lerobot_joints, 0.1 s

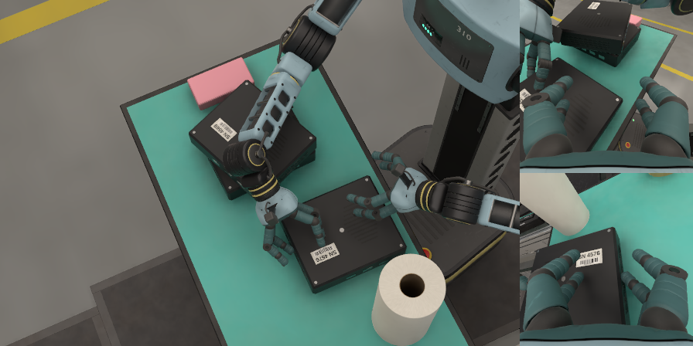R joints 47 0 -33 61 -111 75 -125, 563 91 64, 2 79 -61, 90 -29 -34, 70, tips 19 -43 131, 19 43 131, -19 30 130, -19 -43 131. L joints 15 73 -38 138 -98 32 -114, 379 82 102, 31 -79 -53, -93 -36 0, 90, tips 19 53 131, 19 -53 131, -19 -64 129, -19 53 131. Torso joints 881. Camera 871 527 1723, -19 -34 -92, -79 61 -7
{"right_j1.pos": 47.0, "right_j2.pos": 0.1, "right_j3.pos": -33.1, "right_j4.pos": 61.1, "right_j5.pos": -110.9, "right_j6.pos": 74.6, "right_j7.pos": -125.5, "right_grip.pos": 62, "right_thumb_x.pos": 18.6, "right_thumb_y.pos": -42.9, "right_thumb_z.pos": 131.2, "right_index_x.pos": 18.6, "right_index_y.pos": 42.8, "right_index_z.pos": 130.8, "right_middle_x.pos": -18.6, "right_middle_y.pos": 29.6, "right_middle_z.pos": 130.2, "right_ring_x.pos": -18.6, "right_ring_y.pos": -42.8, "right_ring_z.pos": 130.8, "left_j1.pos": 14.7, "left_j2.pos": 72.8, "left_j3.pos": -38.0, "left_j4.pos": 137.7, "left_j5.pos": -97.7, "left_j6.pos": 32.0, "left_j7.pos": -114.3, "left_grip.pos": 80, "left_thumb_x.pos": 18.6, "left_thumb_y.pos": 53.0, "left_thumb_z.pos": 131.1, "left_index_x.pos": 18.6, "left_index_y.pos": -53.1, "left_index_z.pos": 131.0, "left_middle_x.pos": -18.6, "left_middle_y.pos": -63.7, "left_middle_z.pos": 128.5, "left_ring_x.pos": -18.6, "left_ring_y.pos": 53.1, "left_ring_z.pos": 131.0, "t1.pos": 880.8}

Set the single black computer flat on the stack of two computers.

{"right_j1.pos": 43.9, "right_j2.pos": 1.0, "right_j3.pos": -35.9, "right_j4.pos": 68.6, "right_j5.pos": -111.4, "right_j6.pos": 77.0, "right_j7.pos": -122.4, "right_grip.pos": 62, "right_thumb_x.pos": 18.6, "right_thumb_y.pos": -43.4, "right_thumb_z.pos": 130.3, "right_index_x.pos": 18.6, "right_index_y.pos": 43.2, "right_index_z.pos": 130.7, "right_middle_x.pos": -18.6, "right_middle_y.pos": 44.3, "right_middle_z.pos": 131.1, "right_ring_x.pos": -18.6, "right_ring_y.pos": -43.2, "right_ring_z.pos": 130.8, "left_j1.pos": 13.6, "left_j2.pos": 78.5, "left_j3.pos": -34.0, "left_j4.pos": 134.0, "left_j5.pos": -75.9, "left_j6.pos": 33.5, "left_j7.pos": -134.4, "left_grip.pos": 80, "left_thumb_x.pos": 18.6, "left_thumb_y.pos": 52.7, "left_thumb_z.pos": 130.8, "left_index_x.pos": 18.6, "left_index_y.pos": -52.7, "left_index_z.pos": 130.7, "left_middle_x.pos": -18.6, "left_middle_y.pos": -53.8, "left_middle_z.pos": 131.1, "left_ring_x.pos": -18.6, "left_ring_y.pos": 52.7, "left_ring_z.pos": 130.7, "t1.pos": 880.8}
